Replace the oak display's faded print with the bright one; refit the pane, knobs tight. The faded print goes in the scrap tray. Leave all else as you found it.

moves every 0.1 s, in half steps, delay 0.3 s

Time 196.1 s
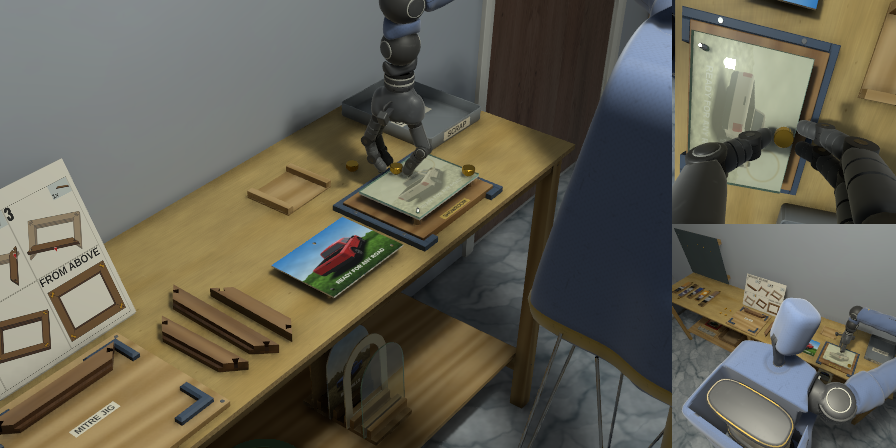C535 R535803737500600500414500550030t500473676i515526678m485526678e625685785

R500496498502498500500e495482497
Rt500505500m500496500e493476495
R500496498500498500500t500499500i500496500m500496500e497482496
R500498498500498500500t500499500i500496501m500496501e500486498
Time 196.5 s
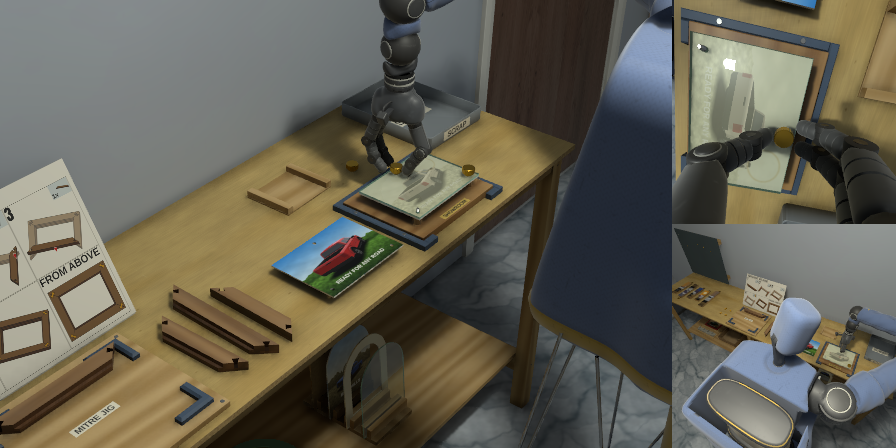C535 R535803737500600500413500550026t500475676i515524678m485524678e625684785

R500498498500496500500i500496500m500496500e504498501
Ri500495500m500495500
R502498498500498500500i500495500m500495500
R502498498500498500500i500495500m500495500
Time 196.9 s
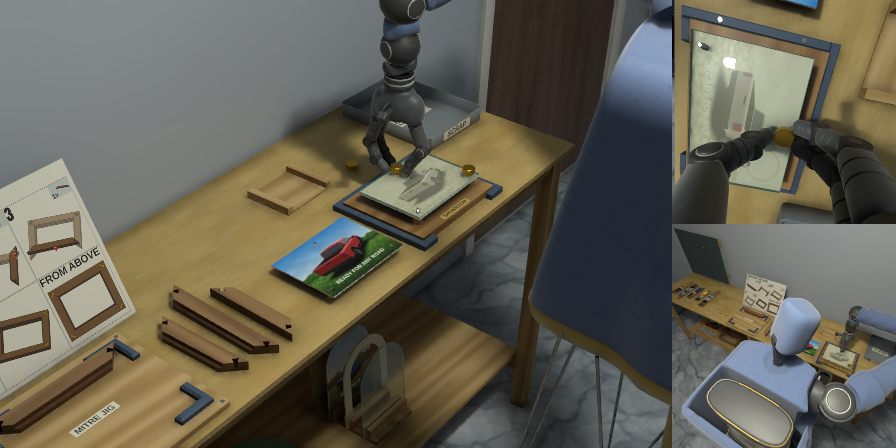C535 R535803737500600500413500549022t500475677i515520678m485520678e624679784

Ri500495500m500495500
R500496498500498500500t500504499i500498499m500498499
R502498498500490500500t500510497i500494497m500494497
R501498496500458500500t500515494i500491495m500490495
